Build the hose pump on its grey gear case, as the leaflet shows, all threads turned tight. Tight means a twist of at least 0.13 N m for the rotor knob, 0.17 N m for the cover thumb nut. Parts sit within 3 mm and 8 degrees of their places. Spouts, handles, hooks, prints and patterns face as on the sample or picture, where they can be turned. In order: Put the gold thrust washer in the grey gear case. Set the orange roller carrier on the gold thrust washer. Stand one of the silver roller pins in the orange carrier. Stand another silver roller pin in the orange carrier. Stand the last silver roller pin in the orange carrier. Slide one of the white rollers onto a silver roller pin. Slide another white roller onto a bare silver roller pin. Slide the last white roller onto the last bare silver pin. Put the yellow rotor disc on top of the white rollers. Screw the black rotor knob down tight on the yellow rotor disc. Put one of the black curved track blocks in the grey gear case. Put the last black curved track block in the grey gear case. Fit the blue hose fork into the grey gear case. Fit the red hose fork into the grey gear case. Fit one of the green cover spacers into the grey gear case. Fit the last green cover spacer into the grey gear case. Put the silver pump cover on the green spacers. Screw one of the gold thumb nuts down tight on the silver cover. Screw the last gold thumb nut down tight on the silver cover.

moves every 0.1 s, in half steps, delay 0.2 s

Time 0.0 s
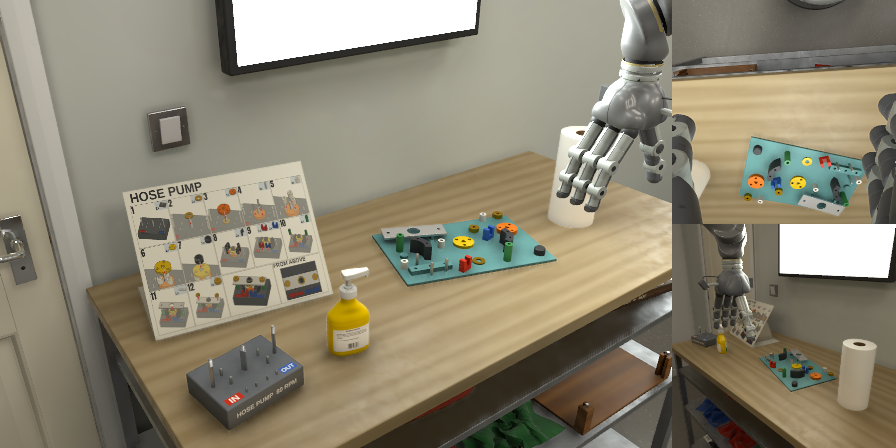C528 R617612499500600500411500453152t500408676i530590678m500590678r470590678e629484421

hold
Ri500503499r500503499
Ri500513494r500513494
Ri500520490r500520490
Ri500527483r500527483
Ri500521485r500521485
Ri500513490r500513490
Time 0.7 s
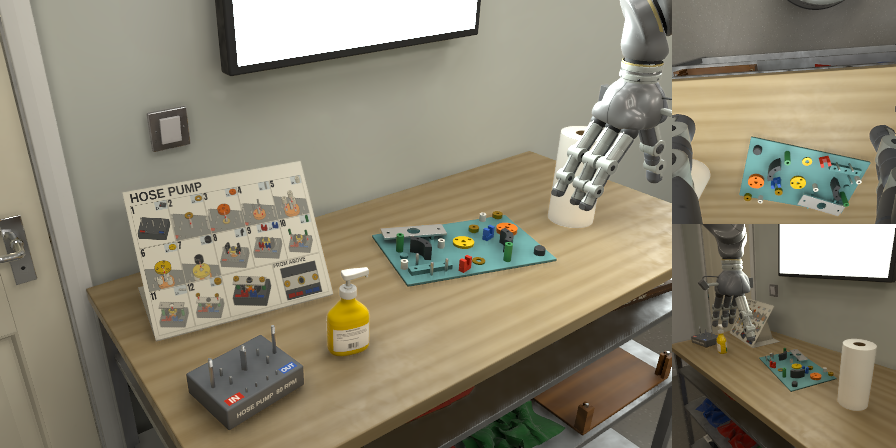C528 R617612499500600500411500453152t500408676i530606671m500590678r470606671e629484421

Ri500507494r500507494
hold
hold
B505500499
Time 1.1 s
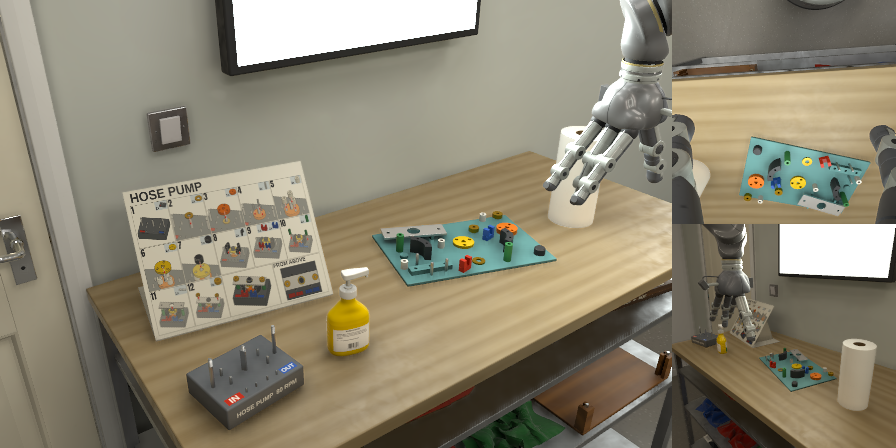C528 R617612499500600500411500453152t500407676i530624658m500590678r470624658e629484421

B517500498
B532500497
B545500495
B553500493
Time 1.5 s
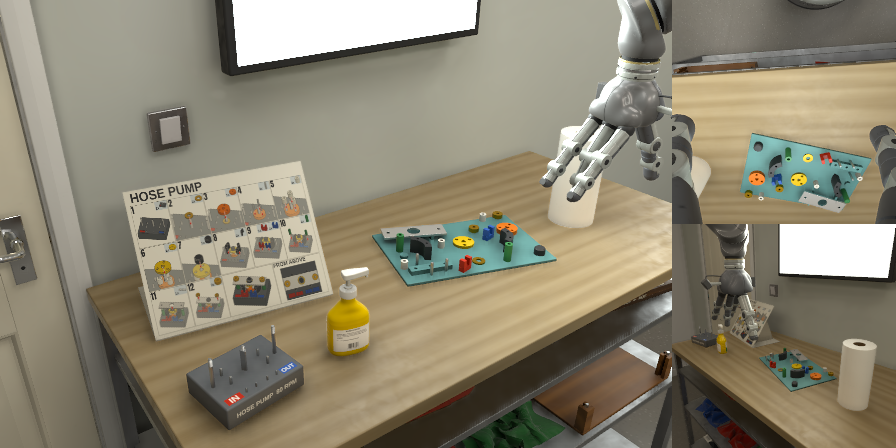C528 R616612502500600500411500454152t500407676i530625657m500590678r470625657e627484423

B554500493
B549500494
B539500495
B525500497
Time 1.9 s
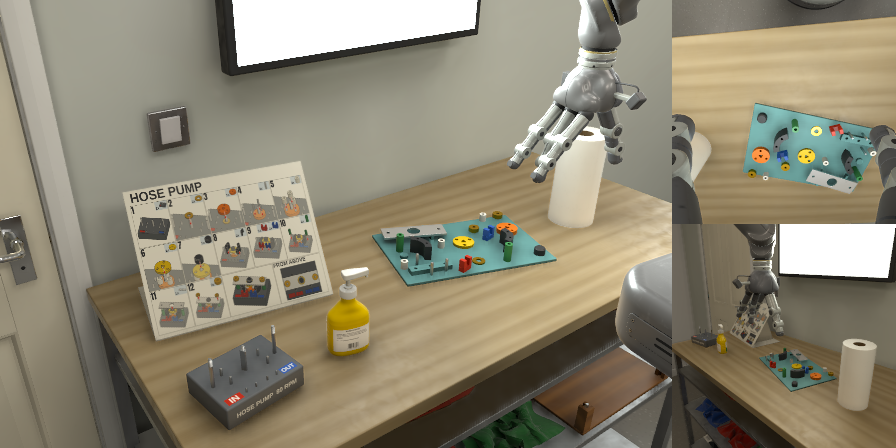C528 R607613524500600500411500455152t500407676i530625657m500590678r470625657e618484443

B510500499
hold
hold
hold
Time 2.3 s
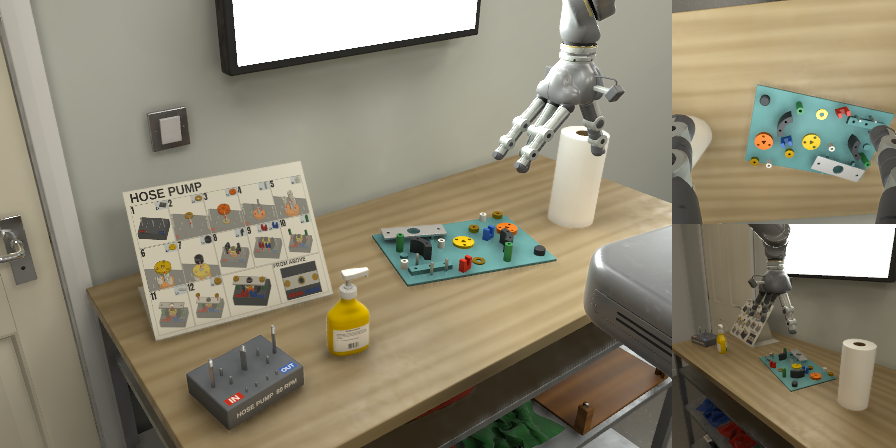C528 R604613532500600500410500456152t500407676i530625657m500590678r470625657e614484454

hold
hold
hold
R494486502500508500500t500505500m500495500
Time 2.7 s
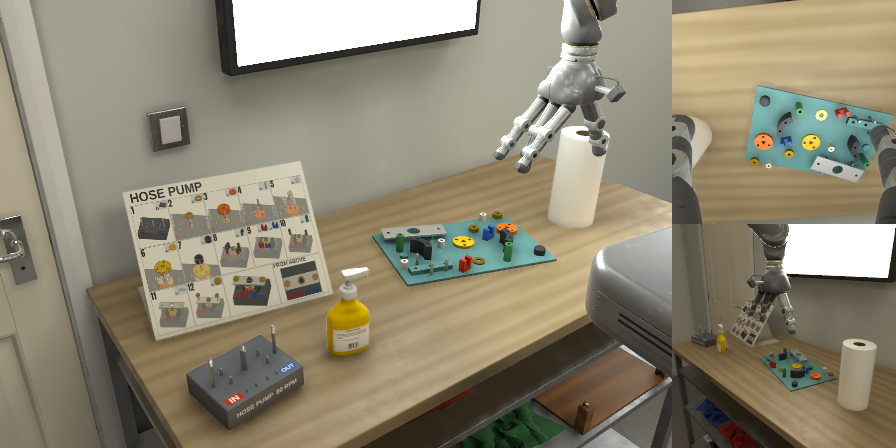C528 R604613532500600500410500456152t500407676i530625657m500590678r470625657e614484454

R486476504500518500500t500512500m500488500
R481486505500526500500t500511500m500489500
R477504506500534500500t500510499m500490499
R477516508500538500500t500508499m500490499
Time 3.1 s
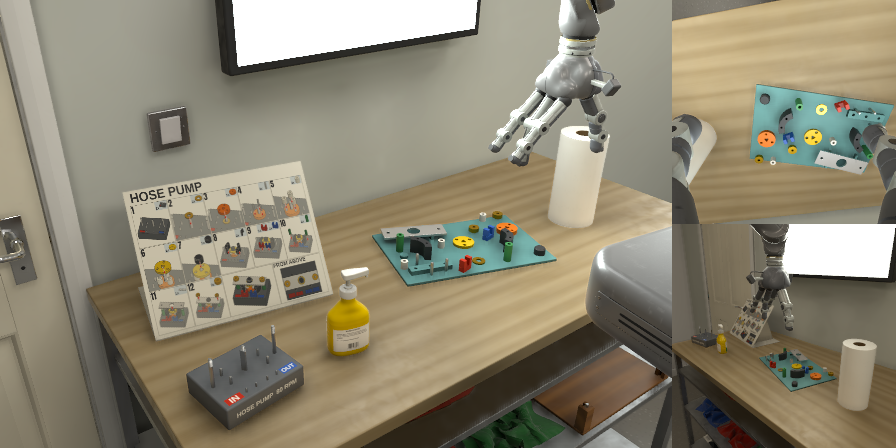C528 R603610532500600500408500462147t500413677i530625657m500584679r470625657e613483452

R477518506500536500500t500507500m500489500
R481516505500536500500t500506500m500488500
R483516505500536500500t500507500m500488500
R483518505500536500500t500507500m500488500
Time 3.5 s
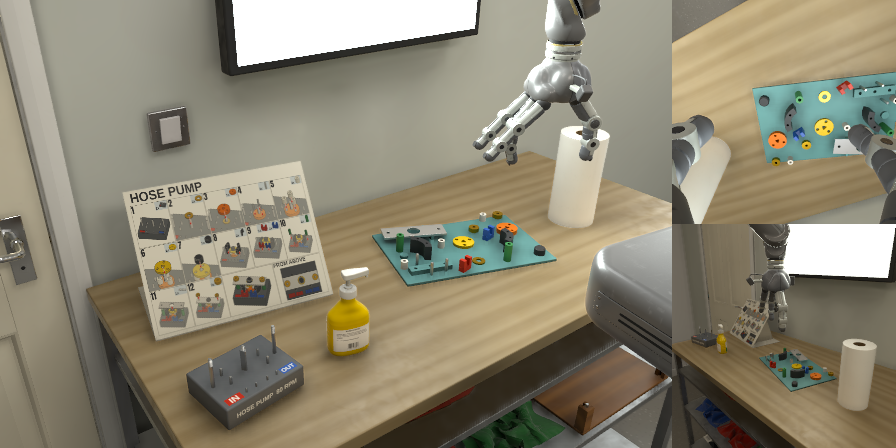C528 R598612534500600500401500488122t500425676i530625657m500570678r470625657e610485455

R483516505500536500500t500508499m500488500
R483516505501538502500t500508500m500488500
R485516504501538502500t500509499m500488494
R485516504502536499500t500510500m500488489
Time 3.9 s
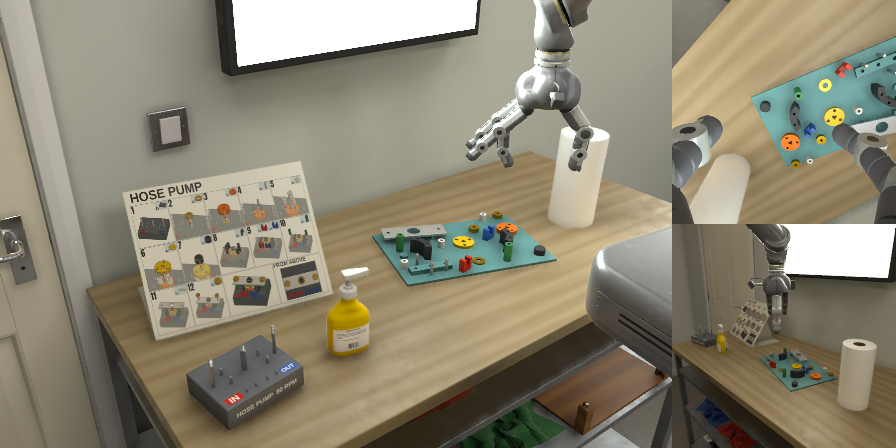C528 R594616535500600499402500520096t500434676i530625657m500553678r470625657e606487458

R485516504502536499500t500510500m500487484
R484516502500536500500t500510500m500489488
R486516504500536500500t500510498m500490493
R487516506500536500500t500512492m500498498
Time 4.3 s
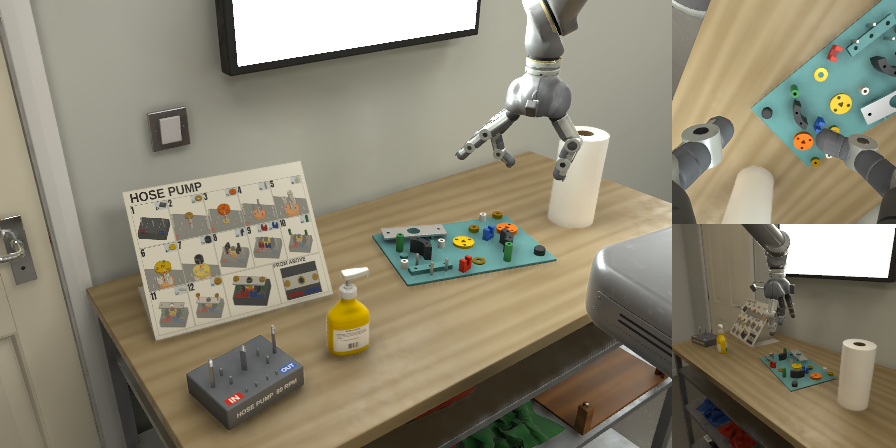C528 R590620536500600500412500548068t500444676i530625657m500535664r470625657e602489460

R486514504500536500500t500512487m500496500
R486514504500536500500t500512485m500498500
R486516504500536500500t500511489
R486518504501536502500t500508494
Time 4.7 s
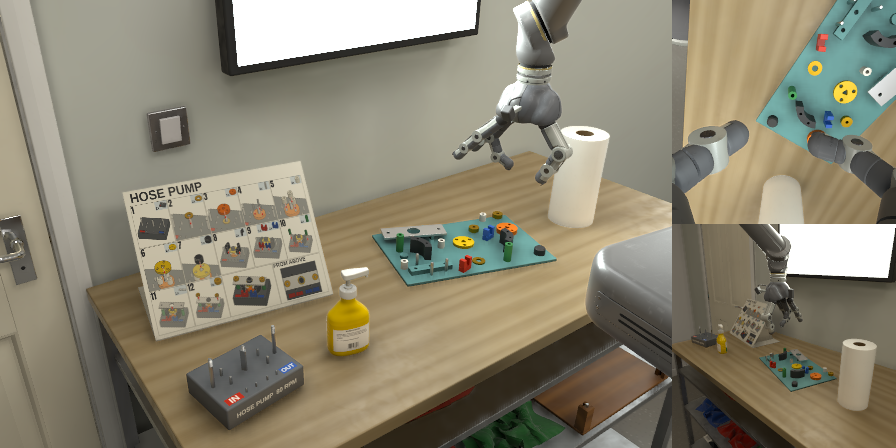C528 R587623537500600500429500570046t500459666i530625657m500529660r470625657e598491462

R488516503501538502500t500501502m500498499
R490514503500538500500t500495505i500496503m500495498r500496503
R488516503500536500500t500499500i500500501m500499500r500500501
R488518503502536499500i500501499m500501501r500501499
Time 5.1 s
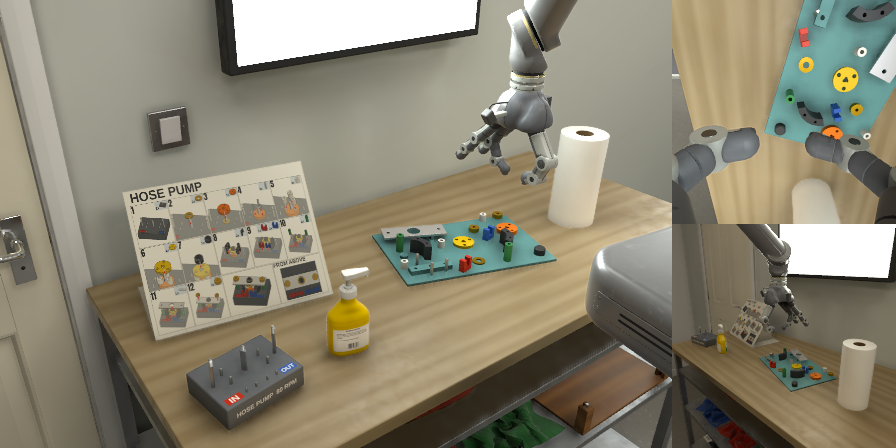C528 R585627538499600500452500588037t500467659i530625657m500527660r470625657e594493463

R488516503502536499500
R490516503500536500500t500504499e472514503
R490516503500536500500m500501500
R490518503500536500500
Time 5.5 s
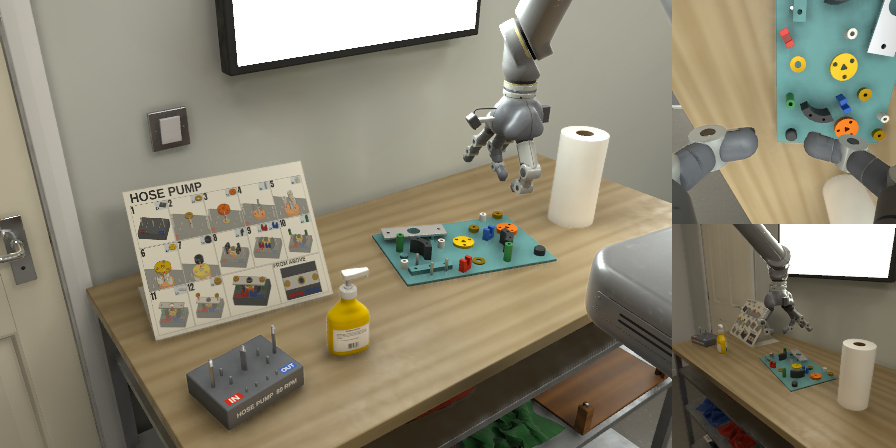C528 R582631539500600500479500598037t500467658i530624657m500527660r470624657e590496465

R490518503500538500500
R492518502500538500500
R492518502500536500500
R490518503501536502500
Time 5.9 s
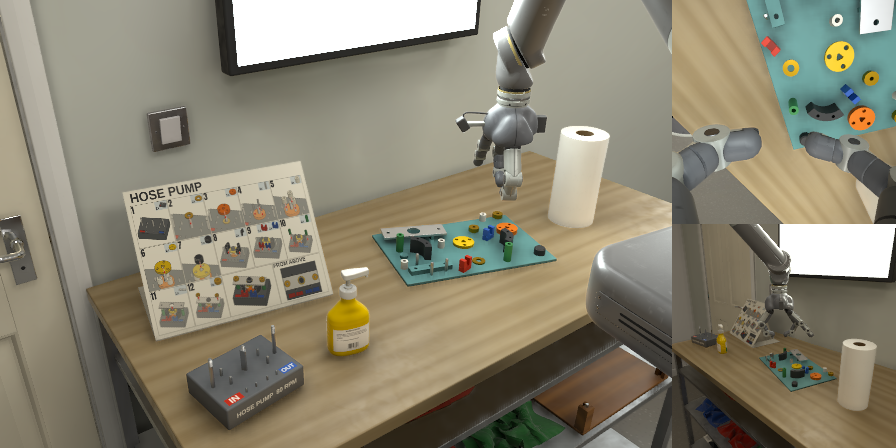C528 R580635539500600500508500600034t500470658i530624657m500527660r470624657e584499466

R492518502500536500500
R492518502500536500500
R492518500502536499500
R494518502502536499500
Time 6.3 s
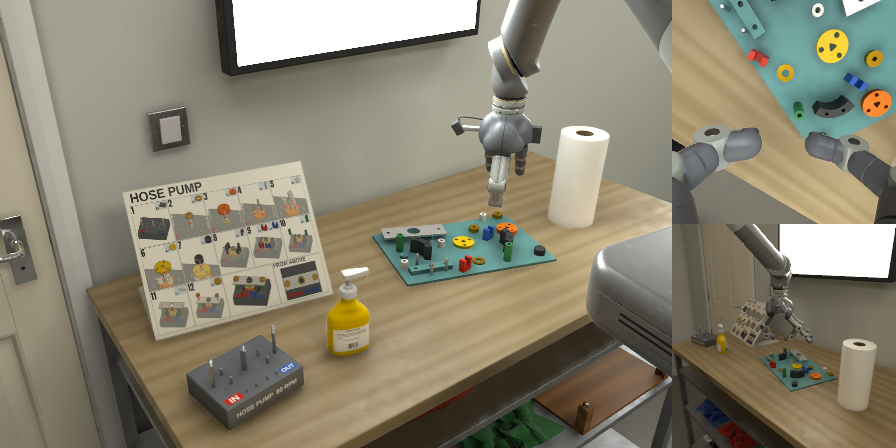C528 R578639540500600500535500594034t500470658i530624657m500527660r470624657e580503467

R494518502500536500500
R495520503500538500500
R494520502500538500500
R494520500500536500500
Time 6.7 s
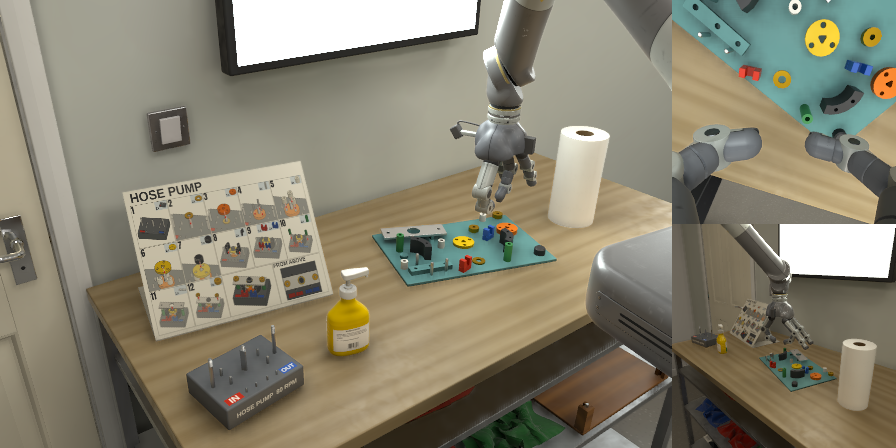C528 R577643541500600500560500580034t500470658i530624657m500527660r470624657e575506468

R494518502501536502500
R494520502500536500500
R496520501502536499500
R494522500502536499500
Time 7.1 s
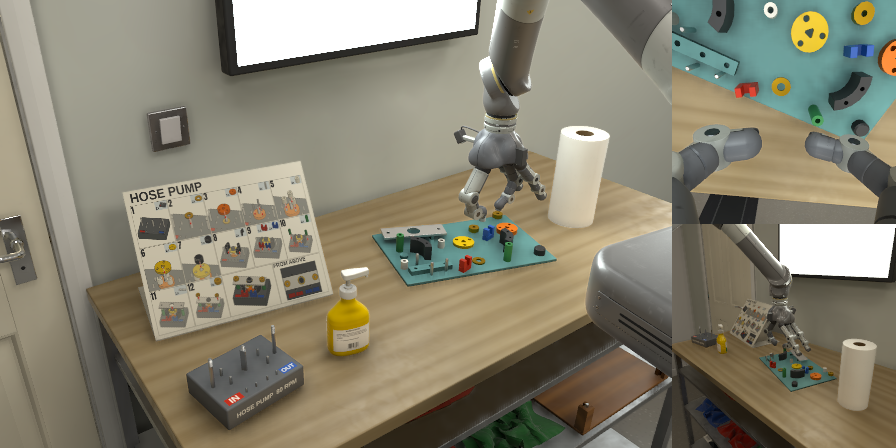C528 R576647541500600500581500559034t500470658i530624657m500527660r470624657e570511468

R496520501500538500500
R497522503500538500500
R497522503500536500500
R498524501500536500500
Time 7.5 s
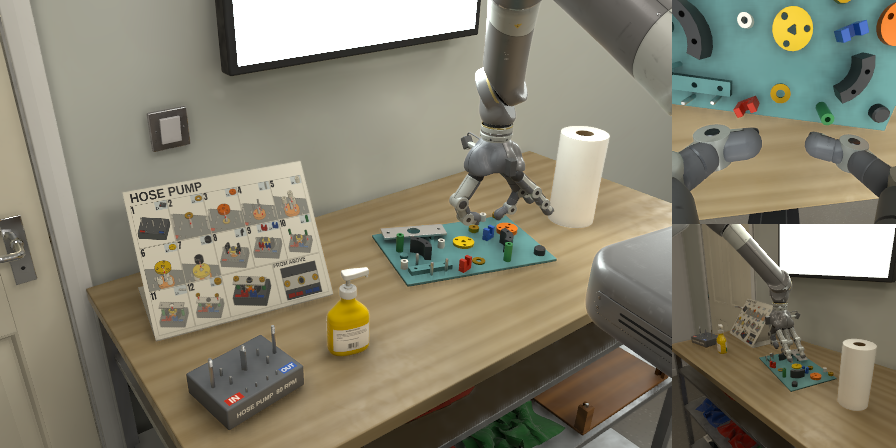C528 R574652541500600500594500533034t500470658i530624657m500527660r470624657e566515469

R496524501501536502500
R496524501500536500500e477528498
R498522501502536499500e474530497
R498524499502536499500
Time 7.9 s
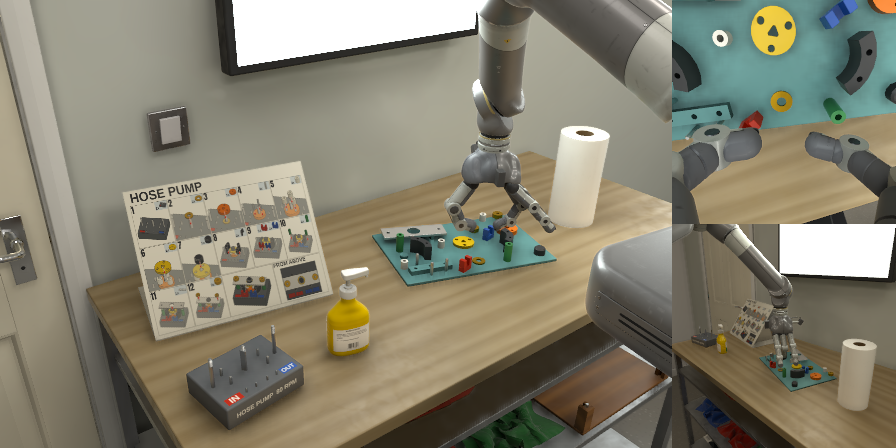C528 R574657542500600500600500505034t500470658i530624657m500527660r470624657e562521470

R498526501500536500500
R498528501500536500500
R498528501500536500500
R500528500500536500500
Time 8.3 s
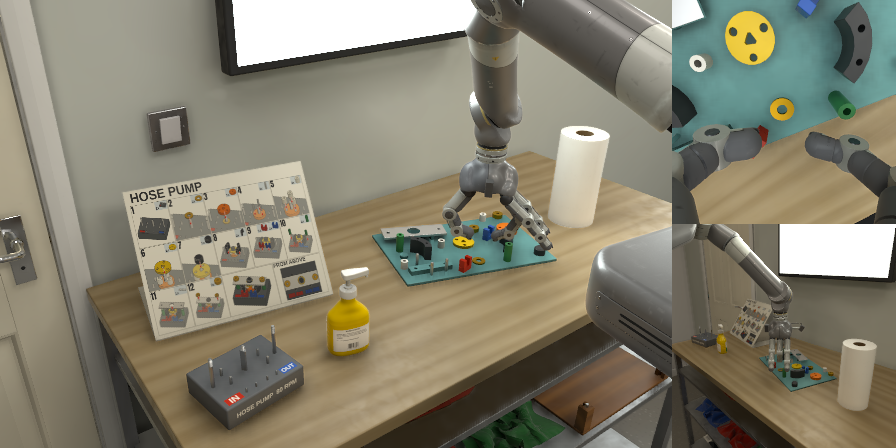C528 R573663542500600500597500477034t500470658i530624657m500527660r470624657e556527470

R500528500500534500500
R500518500500520500500
hold
hold
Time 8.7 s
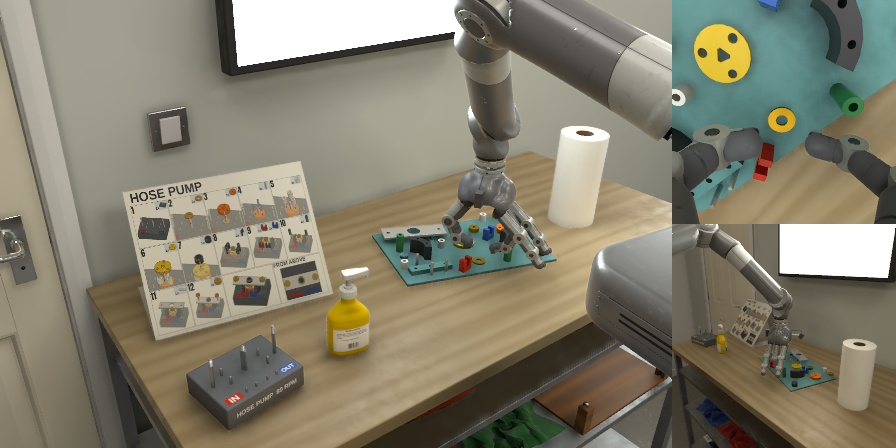C528 R573669542500600499588500453034t500470658i530624657m500527660r470624657e553534470

hold
hold
R501516502500502500500
R501532502
R501536502
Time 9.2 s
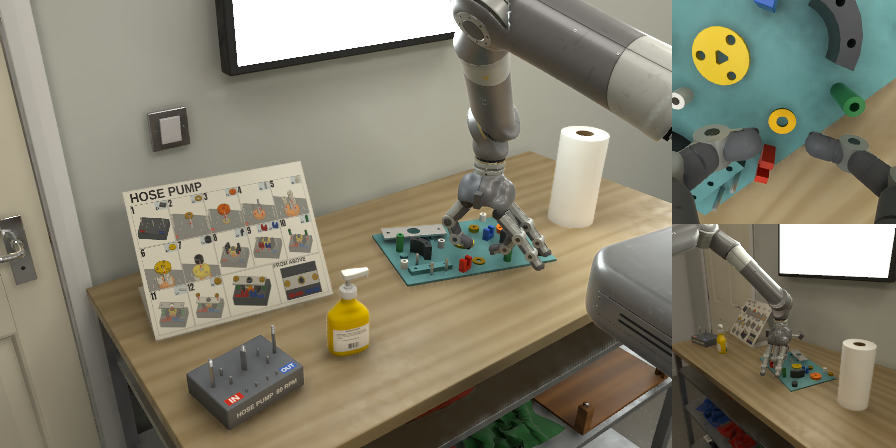C528 R573669542500600500588500452034t500470658i530624657m500527660r470624657e553535470

R500528500
R500514500
hold
hold
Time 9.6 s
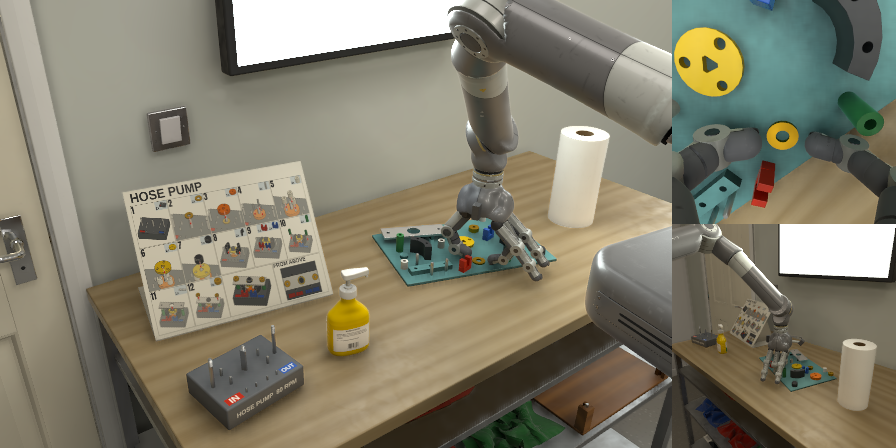C528 R573676542500600499587500452034t500470658i530624657m500527660r470624657e553540473

Rt500504500m500495500
hold
Rt500504500m500495500
Rt500503500m500495500
Rt500503500m500495500
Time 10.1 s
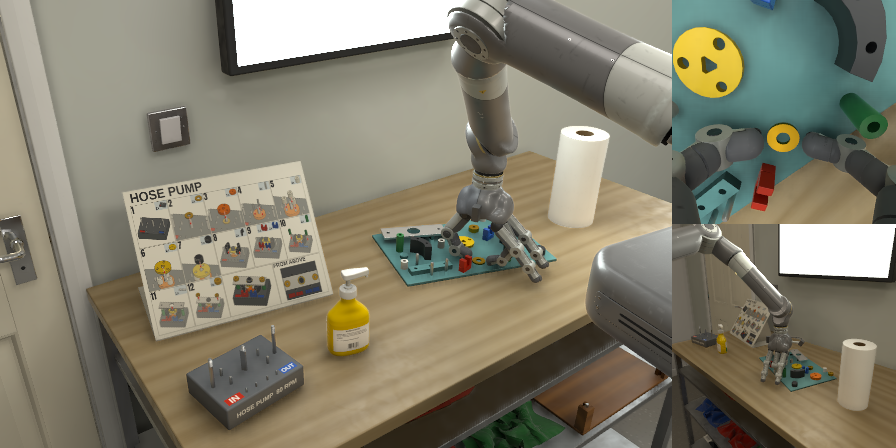C528 R573676542500600500588500452029t500472658i530624657m500524660r470624657e553540473

Rt500503500m500495500
Rt500504500m500495500
Rt500504500m500495500
Rt500500499m500498499
